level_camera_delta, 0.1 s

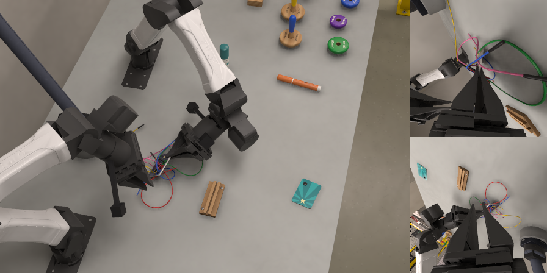R -170 1121 654, 41 90 18, -87 44 -21, 15. L -136 1245 810, -75 44 -48, 62 73 -29, 2. Camera 1278, -3 82 57, 100 4 0

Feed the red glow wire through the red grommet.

R500500500500500500500 L501500500499500499498
